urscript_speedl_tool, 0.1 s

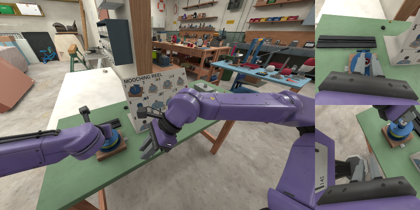R -43 332 193, -56 81 -15, -26 0 97, 18. L -242 369 322, -24 64 73, 95 0 31, 18. Base. Camera 495, 0 58 81, 100 0 0

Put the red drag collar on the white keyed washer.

speedl(in_tool([0.000, 0.000, 0.000, 0.00, 0.00, 0.00]), a=5) # right
rq_move(205) # right
speedl(in_tool([-0.020, 0.000, 0.017, 0.00, 0.00, 0.00]), a=5) # left
rq_move(227) # left
set_base([0.000, 0.000, 0.00])
